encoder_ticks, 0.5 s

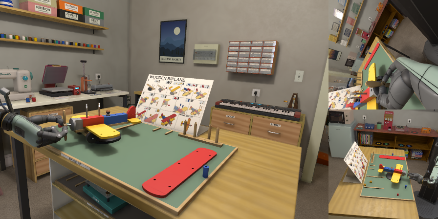R joints -2 1 83 -68 -108 -144, 402 -235 87, 26 -97 -3, -85 -21 -48, 3, tips 22 39 128, 24 70 130, 8 53 76, -13 52 67. Torso joints 755. Base. Camera -401 -254 332, 89 -41 -22, -41 -91 5
2022,2057,2988,1271,820,408,3,22,39,128,24,70,130,8,53,76,-13,52,67,755,0,0,2048

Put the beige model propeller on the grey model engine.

2033,2065,2975,1266,827,410,0,23,43,127,25,64,126,8,54,76,-13,52,67,755,0,0,2048
